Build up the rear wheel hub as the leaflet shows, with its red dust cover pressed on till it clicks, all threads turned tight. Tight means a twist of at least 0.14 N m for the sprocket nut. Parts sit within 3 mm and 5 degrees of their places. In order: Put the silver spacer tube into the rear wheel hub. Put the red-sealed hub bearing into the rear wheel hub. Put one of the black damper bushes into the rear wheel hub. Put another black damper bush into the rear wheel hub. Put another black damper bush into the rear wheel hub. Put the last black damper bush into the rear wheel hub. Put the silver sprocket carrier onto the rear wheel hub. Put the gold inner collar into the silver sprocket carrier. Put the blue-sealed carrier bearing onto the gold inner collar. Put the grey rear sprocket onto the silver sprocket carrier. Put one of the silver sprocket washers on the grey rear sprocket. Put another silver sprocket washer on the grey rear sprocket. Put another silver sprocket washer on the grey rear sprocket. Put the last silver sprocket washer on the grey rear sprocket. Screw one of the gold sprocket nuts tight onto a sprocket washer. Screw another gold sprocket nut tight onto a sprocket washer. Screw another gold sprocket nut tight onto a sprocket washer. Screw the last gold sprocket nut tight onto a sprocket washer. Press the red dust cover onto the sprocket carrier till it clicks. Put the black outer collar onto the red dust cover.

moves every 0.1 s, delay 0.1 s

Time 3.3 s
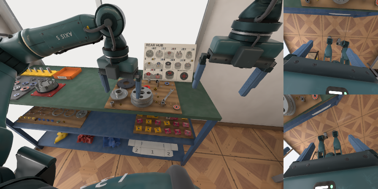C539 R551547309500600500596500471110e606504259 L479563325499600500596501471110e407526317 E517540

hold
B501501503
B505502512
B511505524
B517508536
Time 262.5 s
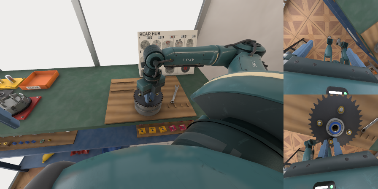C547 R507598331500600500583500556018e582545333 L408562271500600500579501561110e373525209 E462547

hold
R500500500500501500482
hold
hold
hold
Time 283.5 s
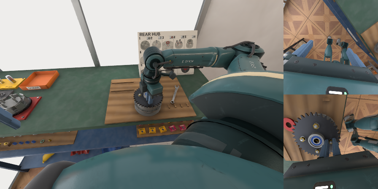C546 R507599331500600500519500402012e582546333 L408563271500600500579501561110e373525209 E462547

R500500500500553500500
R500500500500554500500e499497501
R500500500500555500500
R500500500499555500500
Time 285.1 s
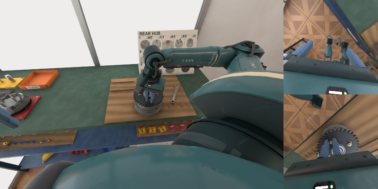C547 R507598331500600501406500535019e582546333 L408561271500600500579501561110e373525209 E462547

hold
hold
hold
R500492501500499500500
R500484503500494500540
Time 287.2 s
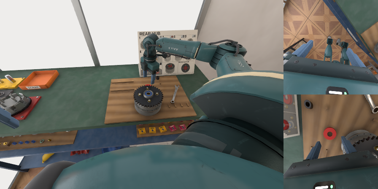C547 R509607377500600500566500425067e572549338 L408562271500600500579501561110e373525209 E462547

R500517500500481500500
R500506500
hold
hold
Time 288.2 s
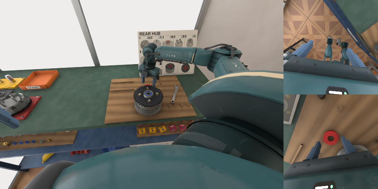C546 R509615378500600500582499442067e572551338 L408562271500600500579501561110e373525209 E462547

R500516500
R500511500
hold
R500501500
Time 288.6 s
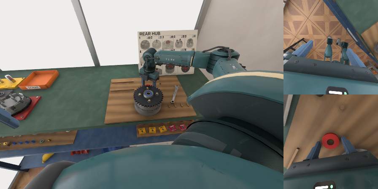C547 R509620378500600500582500443067e571552338 L408562271500600500579501561110e373525209 E462547

R500501500500500500460
R500500500500500500460
R500500500500500500460
R500500500500500500490
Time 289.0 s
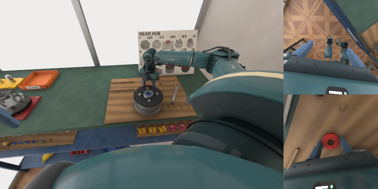C547 R509620378500600500582500443056e571552338 L408562271500600500579501561110e373525209 E462547

R500500500500500500490
R500500500500500500490
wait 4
R500488500
R500475499
R500461496
R499453491
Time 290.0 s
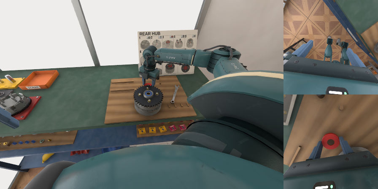C547 R509613377500600500582500443056e573550338 L408562271500600500579501561110e373525209 E462547

R499450484
R498453476
R498460467500501500500
R498468460
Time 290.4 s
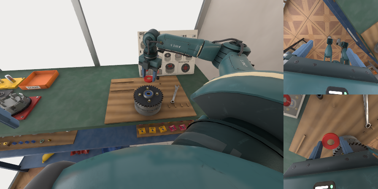C547 R508593369500600501582500442056e576545337 L408562271500600500579501561110e373525209 E462547

R498480454e510491495
R497492450
R497509455
R497520464
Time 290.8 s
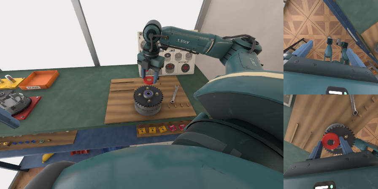C546 R507586350500600501581501442056e580543335 L408562271500600500579501561110e373525209 E462547

R498521479
R500515492
R500508499
hold
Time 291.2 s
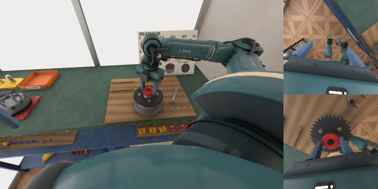C547 R507594343500600501581500442056e581544334 L408562271500600500579501561110e373525209 E462547

hold
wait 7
R500500499
hold
hold
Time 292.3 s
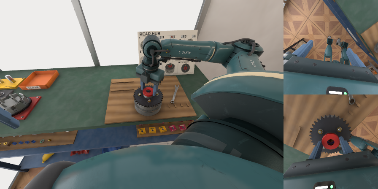C546 R507594342500600501581500442056e581544334 L408562271500600500579501561110e373525209 E462547

hold
R500503500
R500506500
R500507500
R500507500
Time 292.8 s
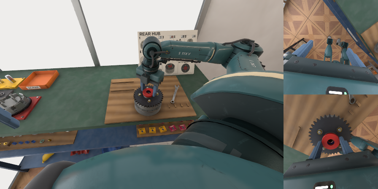C547 R507596342500600500581500442056e581545334 L408562271500600500579501561110e373525209 E462547

R500507500
R500507500
R500509500
R500511500
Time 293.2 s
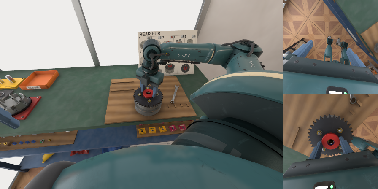C546 R507597343500600501581500442056e581545334 L408562271500600500579501561110e373525209 E462547

R500512500
R500512499
R500513499
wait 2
R500507499
R500502499
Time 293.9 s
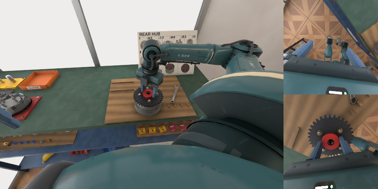C546 R507597343500600501581501442056e581545335 L408562271500600500579501561110e372525209 E462547

R500500499
R499499499
hold
hold
hold
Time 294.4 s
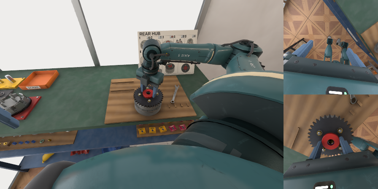C547 R507597342500600501581500442056e581545334 L408562271500600500579501561110e373525209 E462547

hold
R500500500499500500510
hold
R500500500
hold
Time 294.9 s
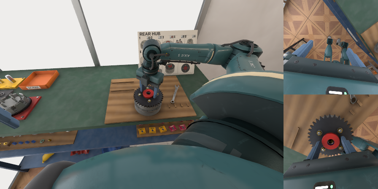C547 R507597342500600500581500442066e581545334 L408562271500600500579501561110e373525209 E462547

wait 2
R500492501
R501484505500499500466
R506485519
R512491534500498500500
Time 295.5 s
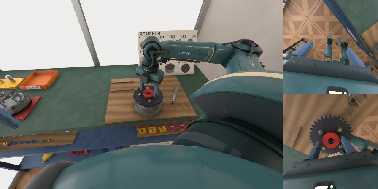C546 R507593344500600500582500443058e581544334 L408562271500600500579501561110e373525209 E462547

R516499545500498500500
R517505549500498500500
R517510550501497500500
R517513549501497500500
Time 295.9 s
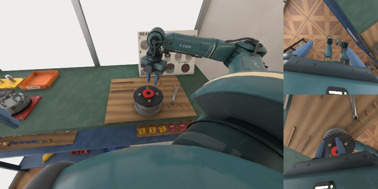C547 R514593363500600500583500445032e582544333 L408562271500600500579501561110e373525209 E462547

R517515549501498500500
R517517549500498500500e489501507
R516518549501497500500
R515518547501497500500
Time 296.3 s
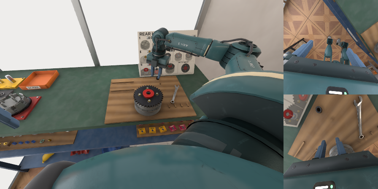C547 R521599383500600499585500448032e578545336 L408562271500600500579501561110e373525209 E462547

R514520543501497499500
R512521538
R508519525501499500500
R504515512501499500500
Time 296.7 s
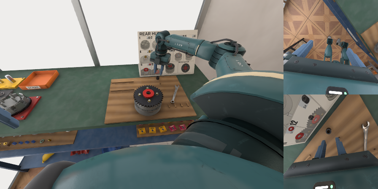C547 R527607400500600500587500451032e570548339 L408562271500600500579501561110e373525209 E462547

R501508504
R499503501
hold
hold
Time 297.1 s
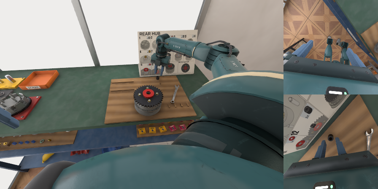C546 R528610402500600500587500451032e569549340 L408562271500600500579501561110e373525209 E462547

R500500500
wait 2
R500506500
R500513500
R500518500
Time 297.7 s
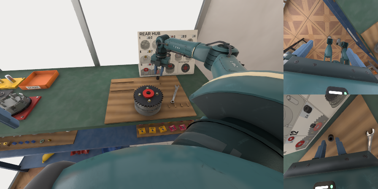C546 R528613402500600501587500451032e569550340 L408562271500600500579501561110e373525209 E462547

R500518500
R500513500
R500506499
R500501500
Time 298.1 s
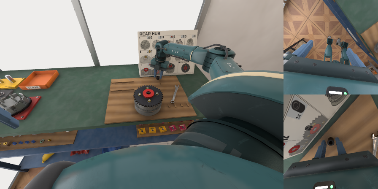C547 R528618402500600501587500451032e568552340 L408562271500600500579501561110e373525209 E462547

hold
R500500500500500500468
hold
hold
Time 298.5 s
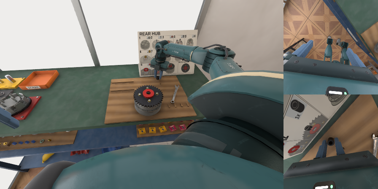C547 R528618402500600501587500451022e568552340 L408562271500600500579501561110e373525209 E462547

hold
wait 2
R499489497
R497478491
R492469479
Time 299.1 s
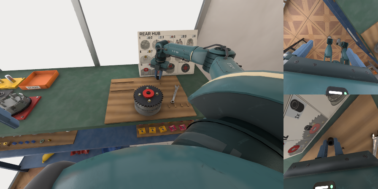C547 R527615401500600501587500451021e570550339 L408562271500600499579501561110e373525208 E462547

R489467466
R486467458499500500500
R485471455
R484474453
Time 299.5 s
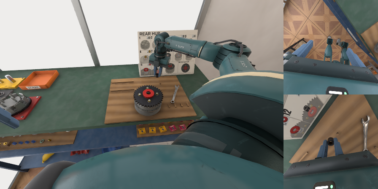C546 R522602387500600501587500451021e578546336 L408562271500600500579501561110e373525209 E462547

R483476452
R483478452
R483480451
R483483449
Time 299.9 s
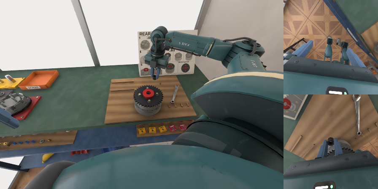C547 R515592367500600501587500451021e582544333 L408562271500600499579501561110e373525209 E462547

R483487450
R483494453
R486502460e494498504
R491508475
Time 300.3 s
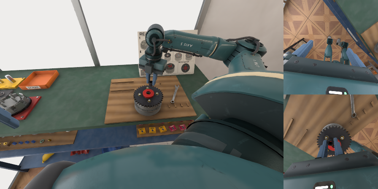C546 R508588347501600501587500451021e581543334 L408562271500600500579501561110e373525209 E462547

R496510489
R499508498
R500504500
hold
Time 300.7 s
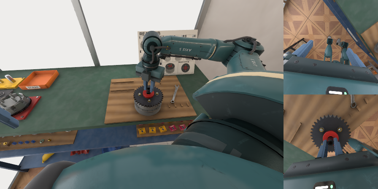C547 R507591343500600500587500451021e580543334 L408562271500600500579501561110e373525209 E462547

hold
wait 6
R499500499
hold
hold
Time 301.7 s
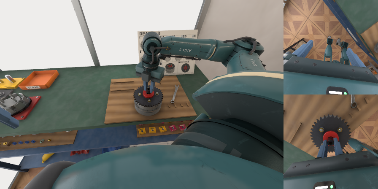C547 R506592342500600500587500451021e580543334 L408562271500600500579501561110e373525209 E462547

hold
R500503500
R500507500
R500507500
R500504500
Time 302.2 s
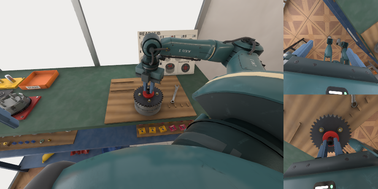C547 R506593342501600500587500451021e580544334 L408562271500600500579501561110e373525209 E462547

hold
hold
hold
R500500500500500500511
hold
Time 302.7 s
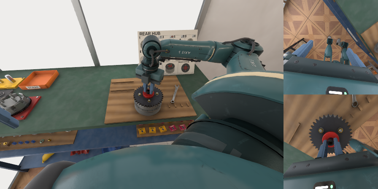C547 R506594342500600500587500451021e580544334 L408562271500600500579501561110e373525209 E462547

hold
hold
hold
hold
R500491500
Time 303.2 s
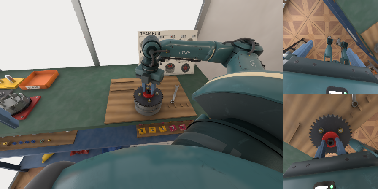C547 R506594342500600500587500451032e580544334 L408562271500600500579501561110e373525209 E462547

R500480500
R502469500
R507463500
R515462501
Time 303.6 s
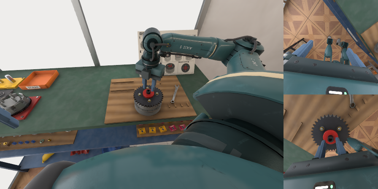C547 R507585342500600500587500451032e581541334 L408562271500600500579501561110e373525209 E462547

R522465502
R529475502
R532484502
R527492501
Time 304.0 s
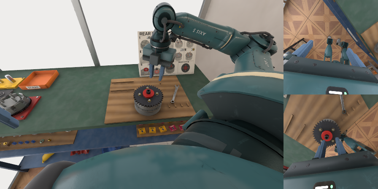C547 R517572343500600500587500451032e589539328 L408562271500600500579501561110e373525209 E462547

R518496501
R509499501
hold
R500501500
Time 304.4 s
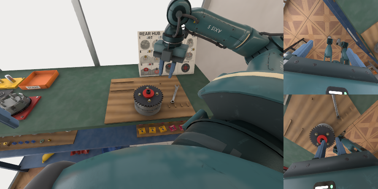C547 R524570343500600500587500451032e593538325 L408562271500600500579501561110e373525209 E462547

hold
hold
hold
hold
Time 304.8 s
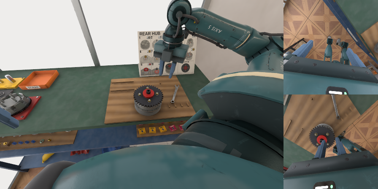C547 R524570343500600500587500451032e593538325 L408562271500600500579501561110e373525209 E462547

hold
hold
hold
hold
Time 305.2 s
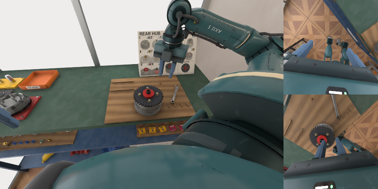C547 R524570343500600500587500451032e593538325 L408562271500600500579501561110e373525209 E462547

done
